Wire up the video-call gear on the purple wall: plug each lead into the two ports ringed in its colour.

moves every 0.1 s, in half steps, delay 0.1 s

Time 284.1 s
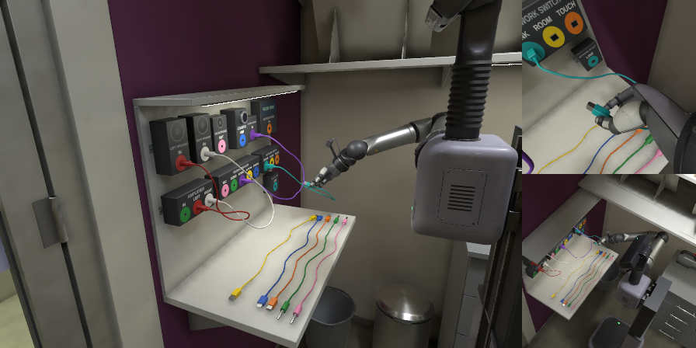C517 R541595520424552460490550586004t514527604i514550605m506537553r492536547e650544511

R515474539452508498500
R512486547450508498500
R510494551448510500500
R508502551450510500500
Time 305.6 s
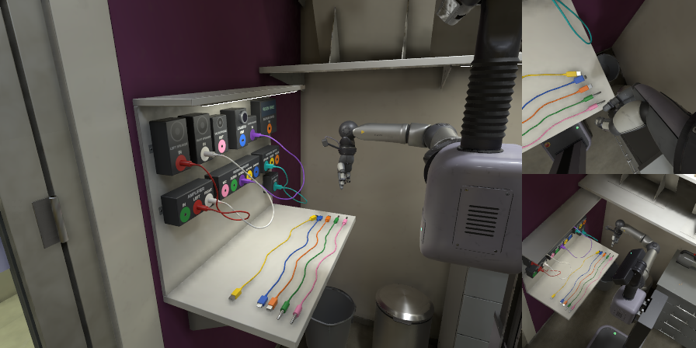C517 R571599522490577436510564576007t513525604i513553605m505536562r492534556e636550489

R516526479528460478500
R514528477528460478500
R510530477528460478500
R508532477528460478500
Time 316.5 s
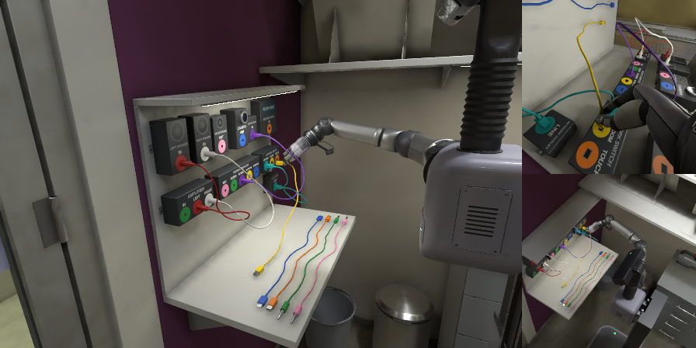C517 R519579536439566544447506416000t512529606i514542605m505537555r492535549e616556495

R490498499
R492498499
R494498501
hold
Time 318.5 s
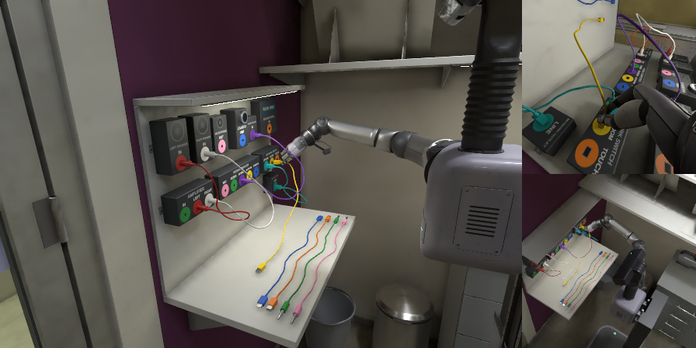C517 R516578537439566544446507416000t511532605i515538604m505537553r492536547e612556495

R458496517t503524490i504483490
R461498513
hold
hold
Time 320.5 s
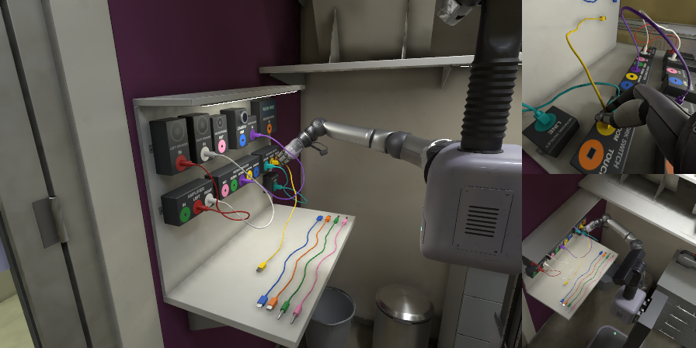C517 R514581538441568544446508416000t516531606i515537603m505537553r492536547e609557496

R481478492t499519493i502489495
R476474494t499522492i503487493
R472474494t499524491i503485492
R470472495t499526489i503484491
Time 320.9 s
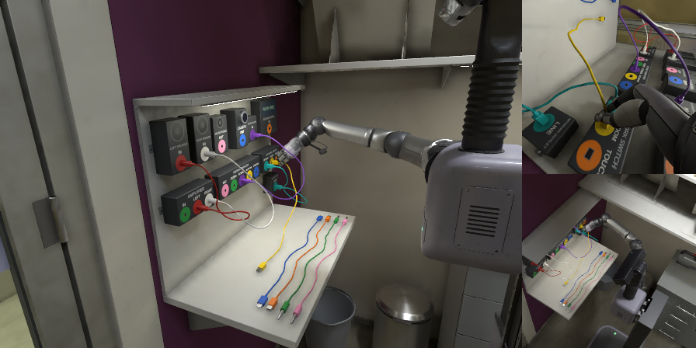C517 R514580538442569543446508416000t516531606i515536603m505538552r491536546e608556496

R468470497t499528488i503483490
R466470499t499528488
hold
hold
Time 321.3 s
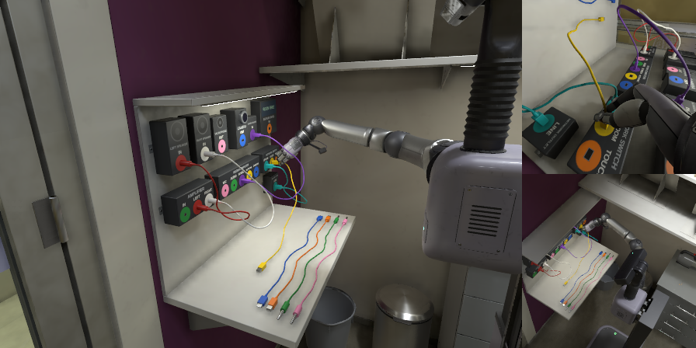C517 R513580538443570543446508416000t517530606i516535603m505538552r491536546e606556495

R490502497500500498500 B500500500
Ri503484490
hold
hold
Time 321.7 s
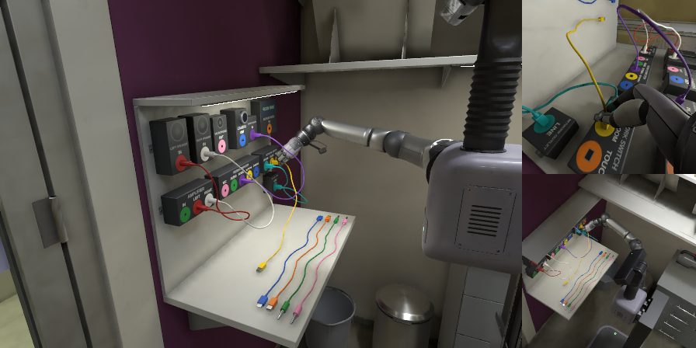C517 R513580537444570543446508416000t517530606i516535603m505538552r491536546e606556495

hold
hold
R492498497
R494498497
R498498498
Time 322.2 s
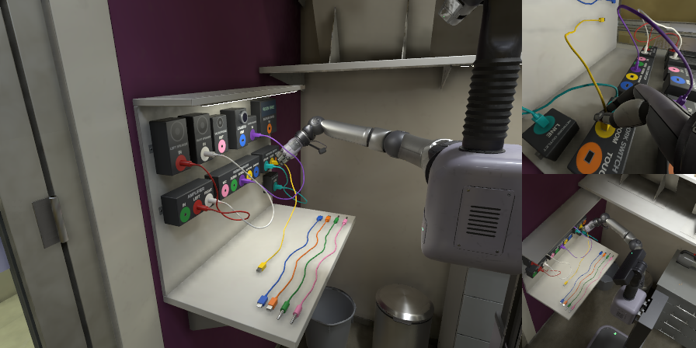C517 R513580537444571543446509416000t517530606i515536603m505538552r491536546e606556496

hold
R498496498
R492490499
R486482501
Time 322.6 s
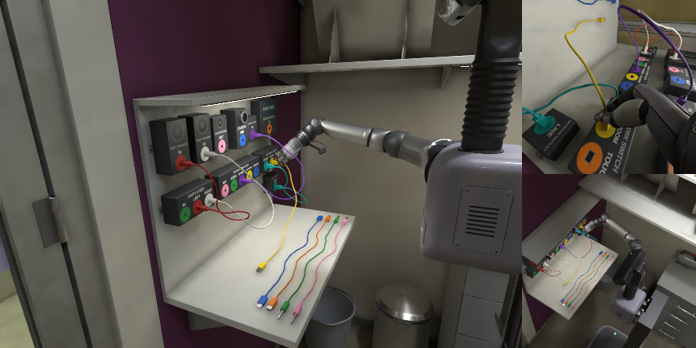C517 R513580537444571543446509416000t517531606i515536603m505538552r491536546e607556496

R480476500
R476472502
R472472502
R470472501
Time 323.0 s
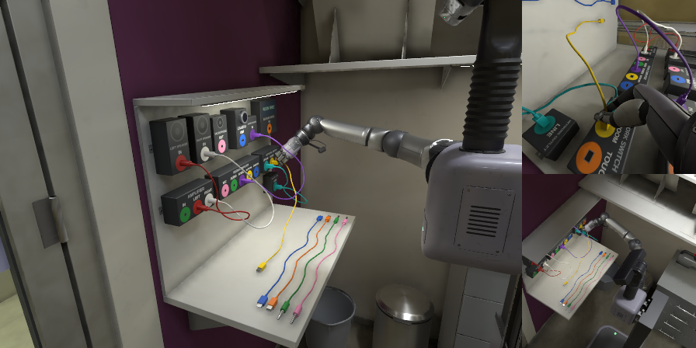C517 R513580537445572543447509416000t517531606i515536603m505538552r491536546e605555495

R472468504
R475466508
R477470510
R492500497500500500500
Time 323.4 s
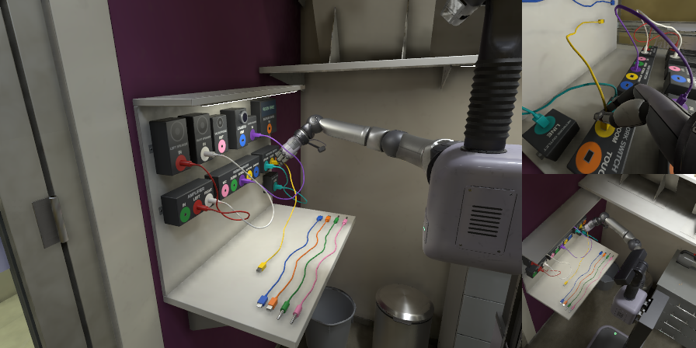C517 R513580537446573542447509416000t518531606i516536603m505538552r491536546e604555495

hold
R492500497500500498500
hold
R490498499
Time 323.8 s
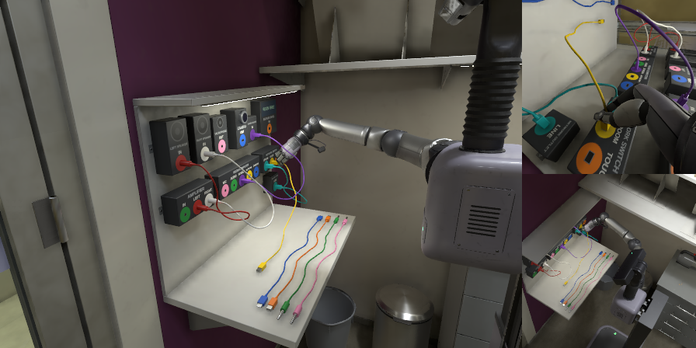C517 R513580537446573542447509416000t518531606i515536603m505538552r491536546e604555495

hold
R492498497
R494498497
R496500498
Rt497525489i503485491m500499501r501500501
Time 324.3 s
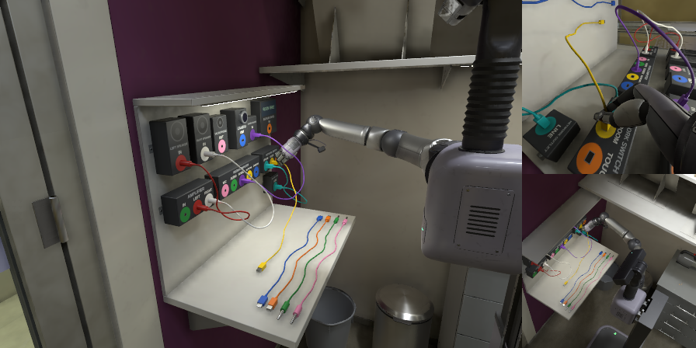C517 R513580537446573542447510416000t518531606i515536603m505538552r491536546e604555495

Rt496513495i501497498m500499504r501499504
Rt495498498i498513502m500497507r501498506
Rt495491499i497519502m500500506r500498508
Rt495490499i497517502m500500505
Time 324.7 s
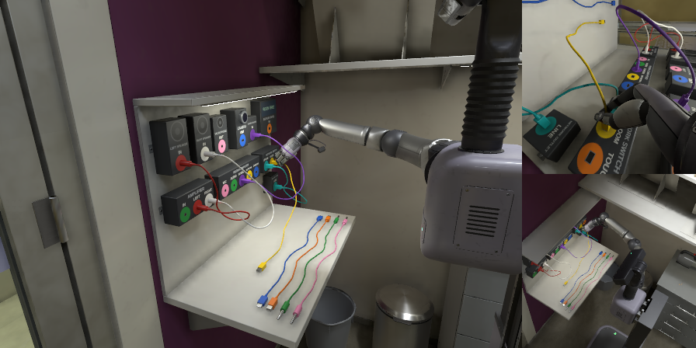C517 R513581537446573542447510416000t516530605i514546605m505536558r492534552e604555495

Rt495489499i498512500m500500503
Rt495491499i500505500m500500503
Rt494492500i500502500
R504494498502500504500
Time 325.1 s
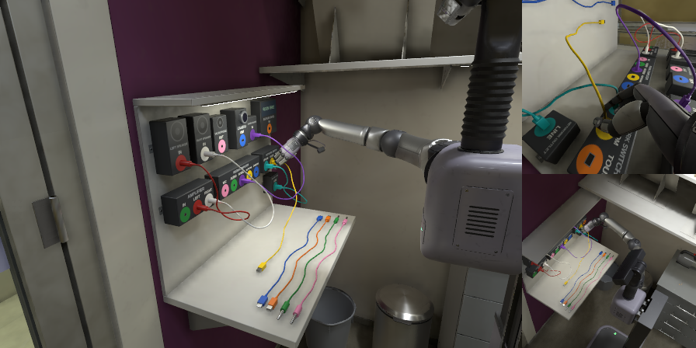C517 R513581537446573542447510416013t515521603i513557605m505536562r492534556e604555495

R508492497503498508500
R516492495505498514500t501503500i500499500
R522490496505498516500t502504500
R522490496505498516500t503504501
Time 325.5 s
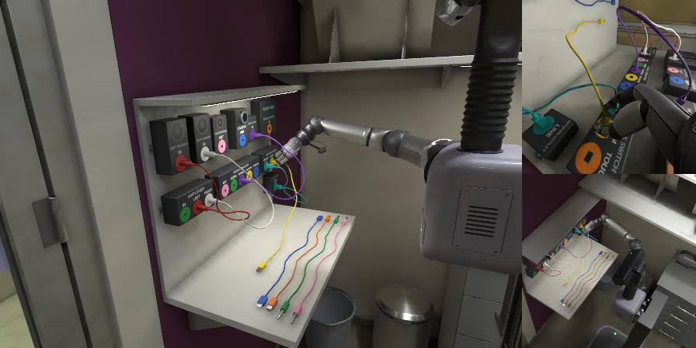C517 R514580537442569543447508416015t511519604i513557605m505537562r492534556e609555496

hold
R508494497
Rt500501500
hold
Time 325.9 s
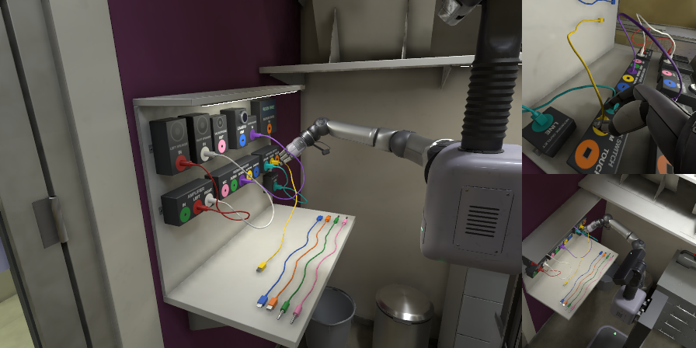C517 R516579537439566543447506415013t513521605i513557605m505537562r492534556e612556495

hold
hold
hold
R502498496
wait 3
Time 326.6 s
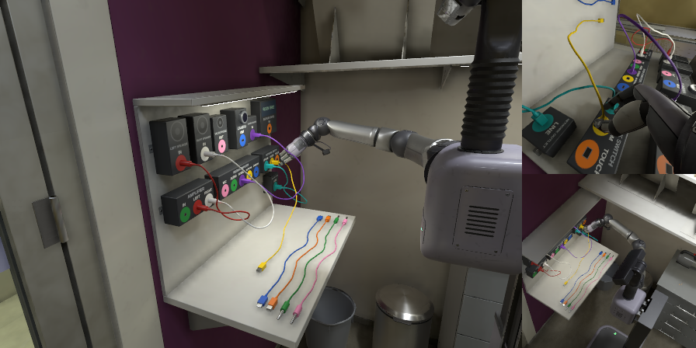C517 R516579537439566543447506415012t513522605i513557605m505537562r492534556e613556495

hold
R498494498
R496492500t500505500i500496500
Ri500495500
Rt500506500i500495500
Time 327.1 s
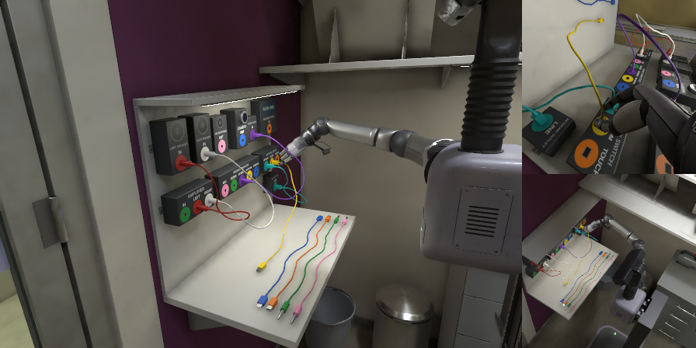C517 R516578537438566543447506415008t513525605i513554605m505537562r492534556e612555495

Rt500505500i501495500
Rt500505500i501495500
Rt500505500i501495500
Rt500506500i500495500
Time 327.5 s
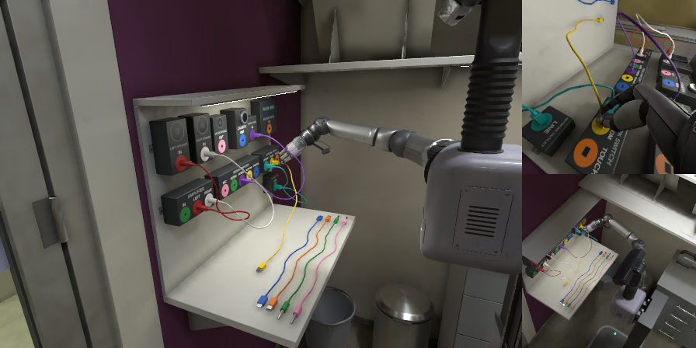C517 R516578537439566543447506415000t513530605i514549606m505537562r492534556e612555495

Rt500506500i500495500
R498498498t500502499i500497499
R494500499t501511496i502489496m500500499r500500499
R490500501t501520492i503481492m500500497r500500497
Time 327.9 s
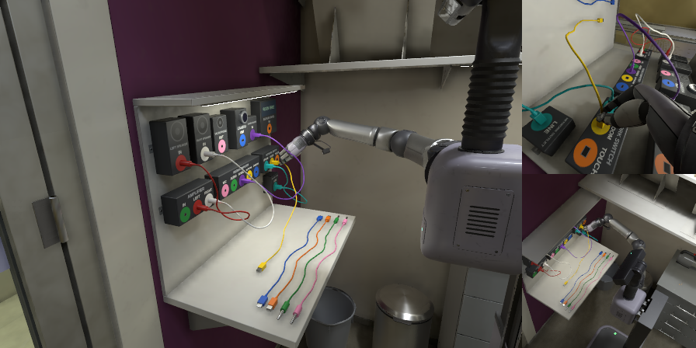C517 R516578537438566543447506415000t513531605i514546606m505537562r492534556e612555495

R488500503t502526490i504478490
R486500505t501524491i503481491m500500497
Rt500517494i501486494m500500497r500500498
R484500505t499511497i500491497r500500498
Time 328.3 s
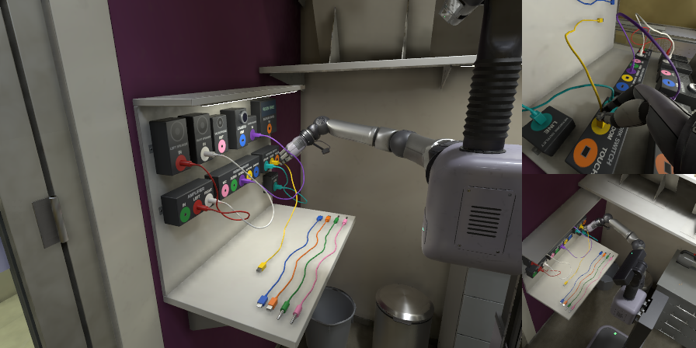C517 R516578537439566543447506415000t514533605i514544606m506537559r492534553e611556495

Rm500500498
Rt500512496i502488496r500501499
Rt499514495i502486495
Rt499516495
Rt500517494i503484494r500500499
Rt500518493i503483493m500500499
Rt500519493
R488502503t500520492i504481492r500501499
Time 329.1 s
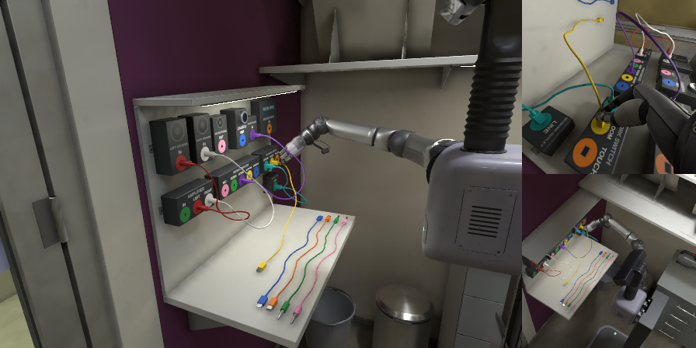C517 R515578537439566543447506415000t516533606i515546606m506537556r492535550e610555495

R494502499t499521492i502479491m500500499
R500502496
R498502496t500515494i503485494m500500501r500499501
R498502496t498502498i500498498m500500504r500499504
Rt497493499i498506499m500499506r500499505
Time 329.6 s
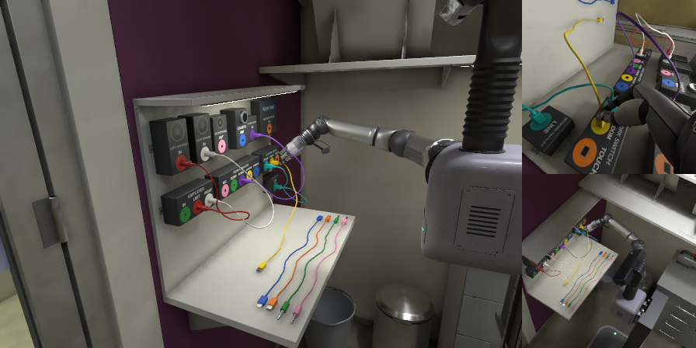C517 R516578537439566543447507415000t516533606i516546606m506537555r492536549e611555495

Rt497492499i496509499m500500505r500499505
Rt498492499i498509499m500500504
Rt499496499i499504500
Rt500499500
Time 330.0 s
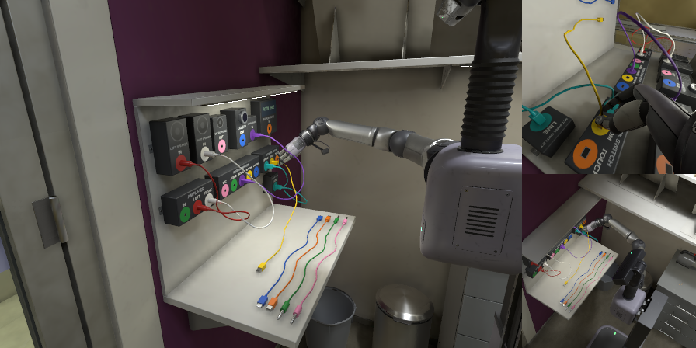C517 R515578537439566543447506415007t513525604i513554605m506536562r492534555e612555495

hold
R502494498
R502492498t500504500i500497500
Rt500505500i500496500
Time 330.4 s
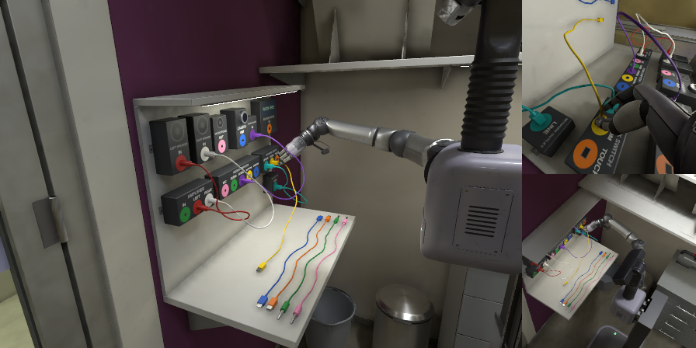C517 R516578537439566543447506415008t513525604i513554605m506536563r492534555e612555495

R502494498t500505500i500496500
Rt500505500i500495500
Rt500504500i501495500
Rt500504500i501495500
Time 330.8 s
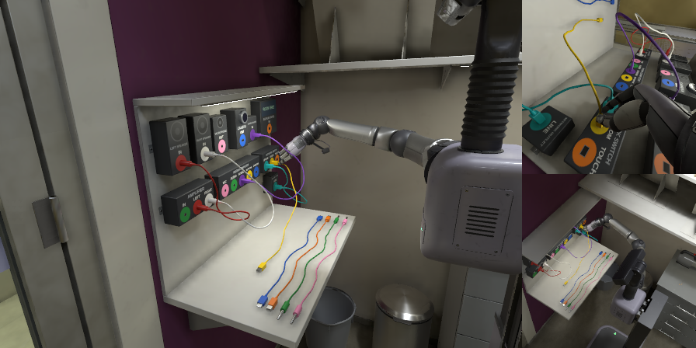C517 R516578537439566543447506415000t513531605i513549605m506536563r492534555e612555495

Rt500505500i501495500
Rt500505500i500498500
hold
Rt501510496i502489496m500500499r500500499
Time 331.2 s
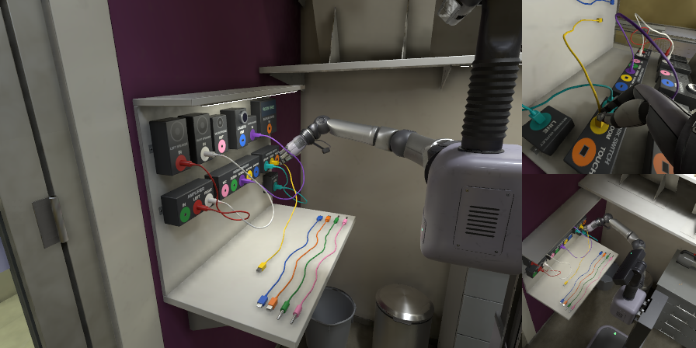C517 R516577537438566543447506415000t513534605i514545606m506536563r492534555e612555495

Rt501511496i502489496m500500498r500500498
R496500500m500500497
R492504501t501511497i501492497r500500498
R490506503t502512497i501492497m500500497r500500498
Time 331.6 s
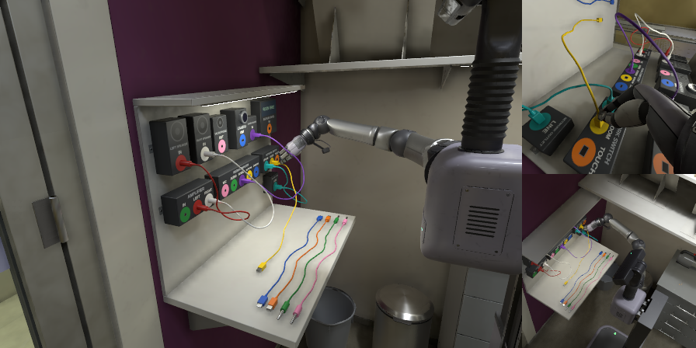C517 R516577537438566543447506415000t511535605i515540604m506536560r492534554e612555495

R490508505t503514496i501491496r500500498
Rt504516495i502489495m500500497r500500498
R492508505t505517494i502488494r500501498
Rt506518494i503487494m500500498
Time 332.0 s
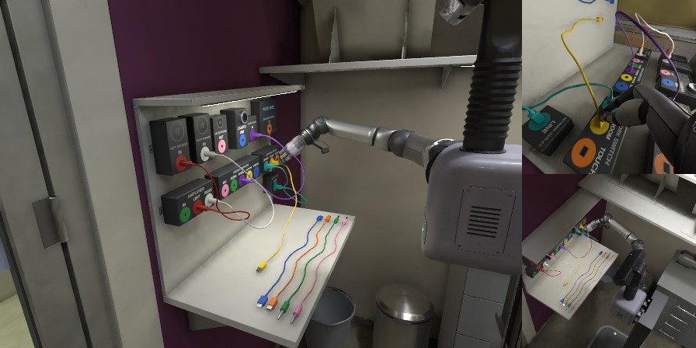C517 R515578537438566543447506415000t508536605i514540604m506537557r492534551e611555495

Rt506518494i503486493m500501498r500501498
Rt506513496i502490496
Rt506509497i501493497m499500500r499500500
Rm500499501r500500501
Rm500499502r500500502
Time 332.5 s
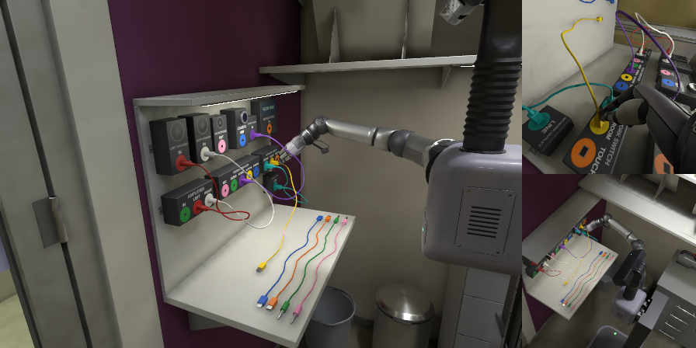C517 R515578537438566543447506415000t507537605i514540604m505537556r491535549e610555495

hold
R498504502t506511497
R502502498m500500501
Rt505506499i500498499m500500502r500499502
Rt505496500i499507501m500500503r500499503
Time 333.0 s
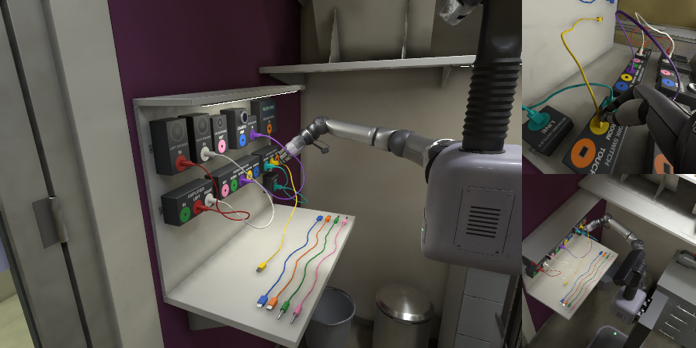C517 R515578537438566543447506415000t508536605i515539604m505537558r491535551e611555495

Rt505490499i498514501m500500504r500499504
Ri498515500
Rt503493500i499513499
Rt501496500i500506500
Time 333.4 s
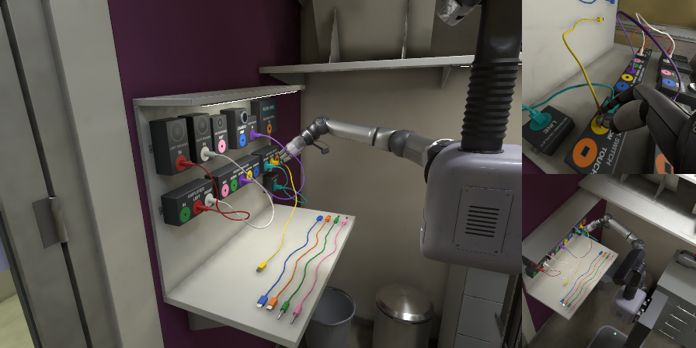C517 R515578537439566543447506415004t512527604i513551605m505537562r492534555e611555495

Ri500501501
hold
R500500498
R502502498t500505500i500496500
R502504498i500494500
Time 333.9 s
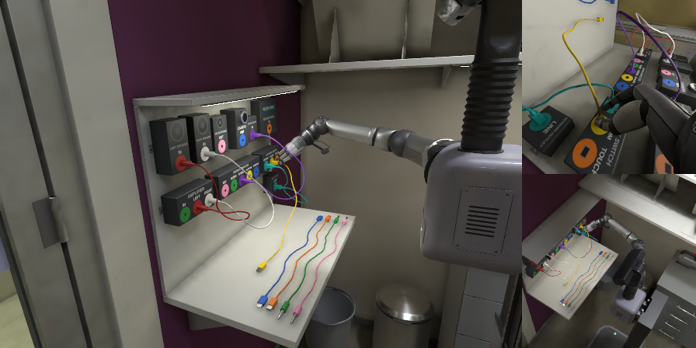C517 R515578537439566543447506415008t513525604i513554606m505537562r492534555e611555495

Ri501494500
Rt500504500i501494500
Rt500499500i501494500
Rt500499500i501494499
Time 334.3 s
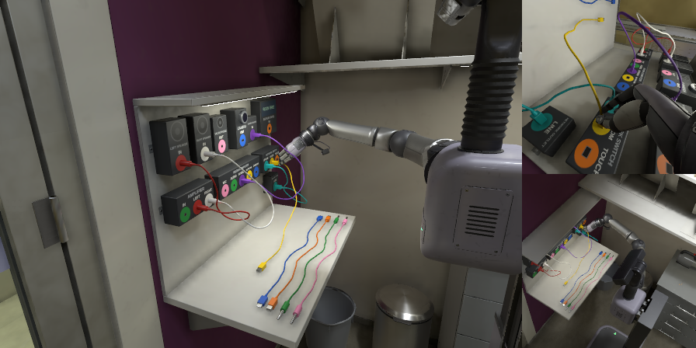C517 R516579537438566543447506415000t513529605i514548606m505537562r492534555e612555495

Ri501494499
R496498500t500504499
R492498503t501511497i501490496m500500498r500500498
R485498507i501489496m500500497
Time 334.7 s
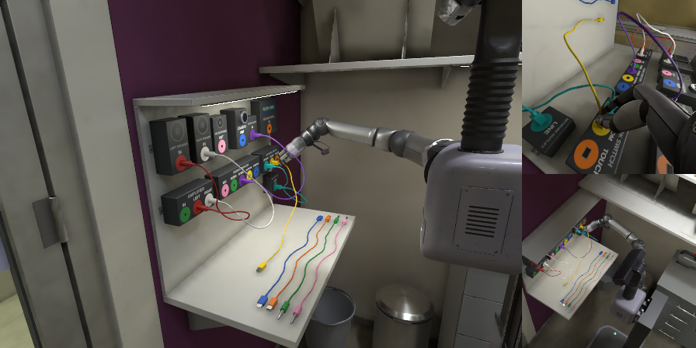C517 R515579537439566543447506415000t513528605i514544606m505537562r492534555e612555495

R479498510t501512496i502489495r500500497
R473496514t501513495i503487494m500500497
R469498515t501516494i503484493m500500497r500500498
R471500514t500517494i501482492r500500498
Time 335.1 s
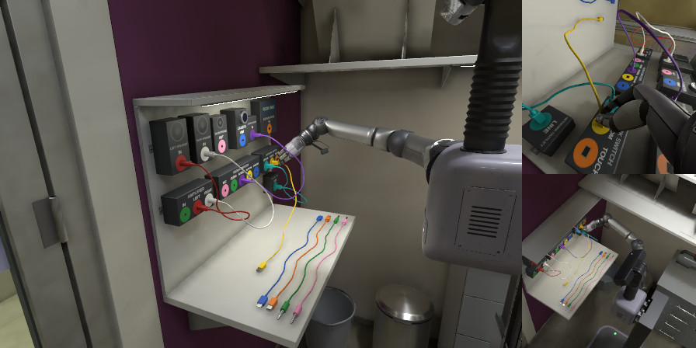C517 R515578538439566543447506415000t515530604i517543606m505537559r492534552e609555495

Rt499519493i499480491m500500497r500500498
Rt501521492i502478489r500500498
Rm500500498r500500498
Rt501522491m500500498r500501498
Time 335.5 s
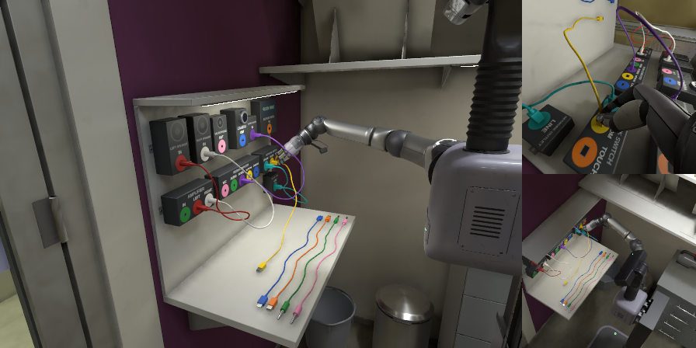C517 R514578538439567543448506415000t514530604i515543606m505537555r492534550e606555495

Ri504478489r500501498
hold
Rm500501499r500501499
R479504512
R490504505
R500506496t501522491i504479489r500501499
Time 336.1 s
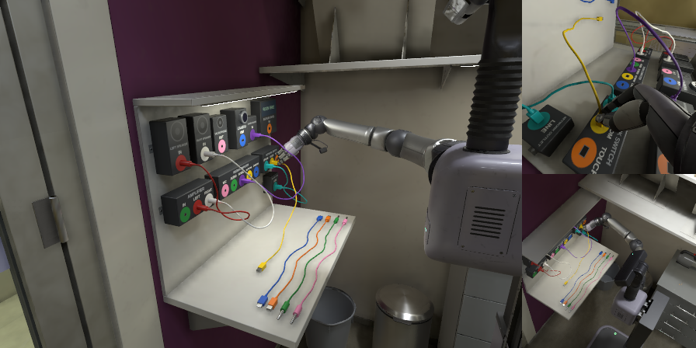C517 R514578538439567543448507415000t514530604i514542605m505538553r492536547e606555496

R503506494t500516494i502486493m500500502r500500501
Rt500503498i500501498m500500505r500499504
Rt499495500i498511500m500499508r500498508
Rt500493500i498513500
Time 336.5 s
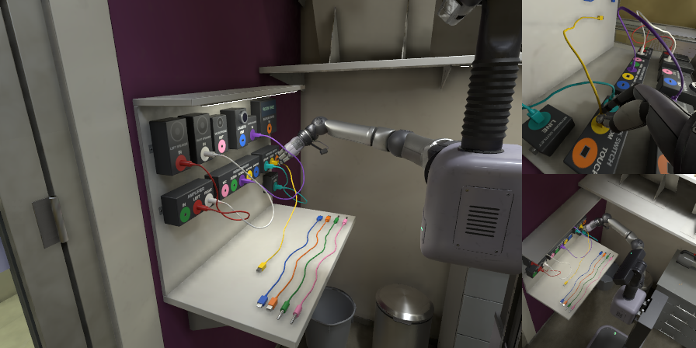C517 R514579538439566543447507415000t513529604i515544605m505537556r492535550e610555496

Rt500493500i497513500m500500504
Ri499505500m500500502r500500502
Rt500499500
R504496496
